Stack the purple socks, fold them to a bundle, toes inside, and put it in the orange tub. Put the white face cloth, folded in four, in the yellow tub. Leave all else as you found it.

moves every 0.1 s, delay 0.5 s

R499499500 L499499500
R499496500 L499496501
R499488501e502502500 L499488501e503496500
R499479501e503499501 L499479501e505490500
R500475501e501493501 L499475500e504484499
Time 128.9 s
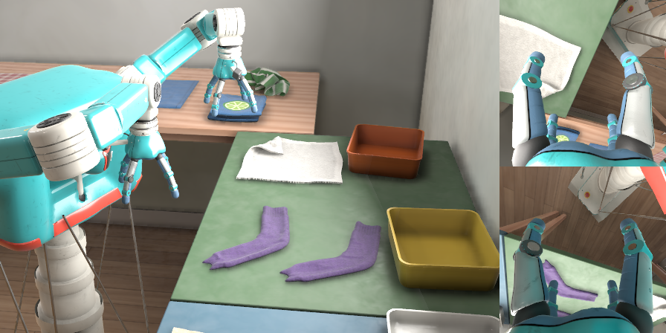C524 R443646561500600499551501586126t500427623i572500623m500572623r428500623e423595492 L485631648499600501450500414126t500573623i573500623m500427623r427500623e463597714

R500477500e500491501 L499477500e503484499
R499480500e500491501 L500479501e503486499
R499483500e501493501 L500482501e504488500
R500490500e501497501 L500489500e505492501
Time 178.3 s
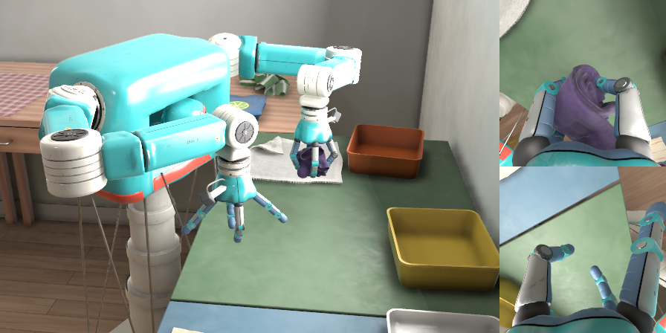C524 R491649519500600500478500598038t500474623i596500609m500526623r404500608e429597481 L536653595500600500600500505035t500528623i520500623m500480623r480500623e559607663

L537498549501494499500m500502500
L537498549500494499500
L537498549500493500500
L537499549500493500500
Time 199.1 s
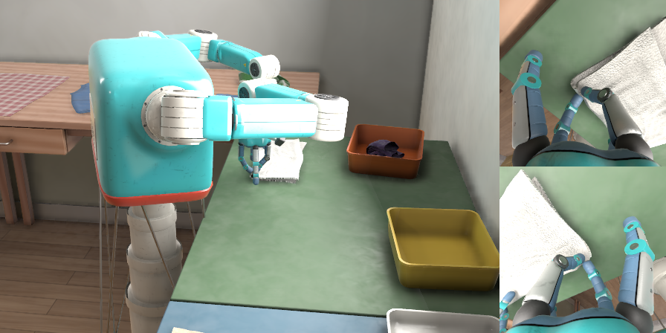C524 R502672639500600499400500495000t500495623i576500622m500509623r425500622e539614578 L508675699499600500600501504001t500506623i575500622m500491623r425500622e459617753

Rt500481502i509500492m500519503r489500492 Lt500518502m500482503r491500493
Rt500492501i508500493m500510502r494500496 Lt500507501i505500496m500491502r496500496
Rt500499500m500503500r497500497 Lt500501500m500498500r498500498
Lt500498500
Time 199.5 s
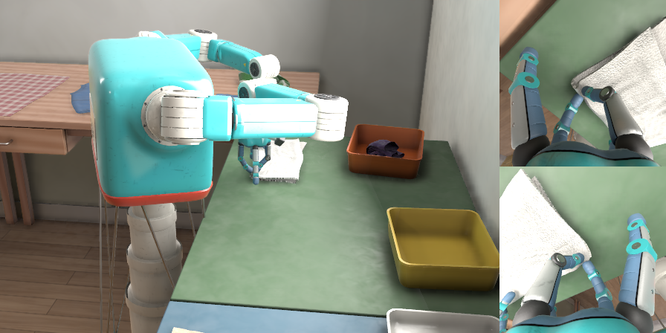C524 R502672639500600499400500495003t500492621i584500618m500509621r417500618e539614578 L508675699499600500600501504003t500508622i584500618m500492621r417500618e459617753

R500498500i503500497m500499500 L499497500i503500497m500501500
R500497500 L499496500i503500497
R499494500i502500498 L500494499i503500497
R500490499i503500497 L500490499i506500494
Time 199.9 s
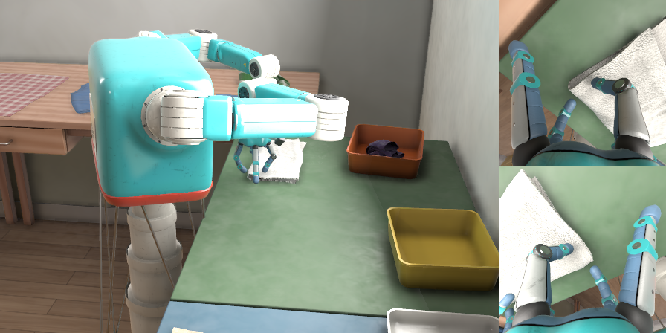C524 R502672639500600499400500495040t500473623i594500611m500526623r405500609e539614578 L508675699499600500600501504037t500525623i591500613m500475623r404500609e459617753

R502482499 L499483499500502500500
R506476499500499500500 L500477499500505500500
R520476496500496500500 L504478499501516499500i503500497
R534479492500493500500 L507484498500528500500i503500497
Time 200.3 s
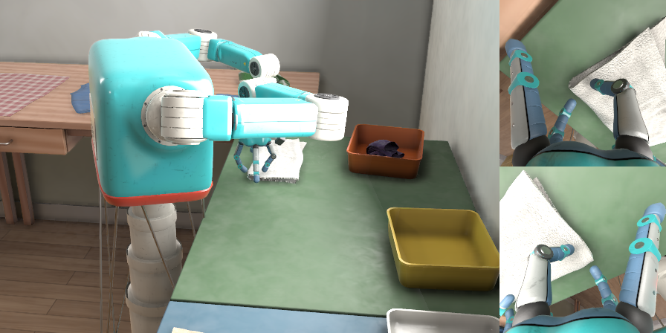C524 R502671639500600499400500495038t500474623i594500610m500525623r404500608e539613578 L508674699499600500600501504034t500524623i591500613m500476623r404500608e459617753

R545483489500491500500 L509490497500537500500
R552485489500490500500 L510493497500542500500
R554486488500490500500 L511494496500544499500
R554486488501490499500 L511494496500544499500
